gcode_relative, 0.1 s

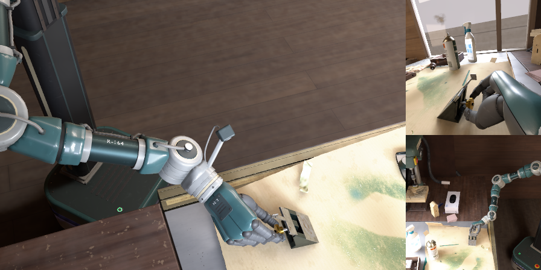R 680 -279 36, 73 30 -61, 57 -76 31, 10, tips 15 29 124, 16 64 125, 6 45 63, -10 43 56, -22 42 51. Camera 723 -685 810, -27 55 -79, 89 45 1

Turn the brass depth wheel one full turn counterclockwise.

G91 G1 X-0.3 Y0.0 Z0.3 A-3.6 B-2.7 C0.1 S0.0
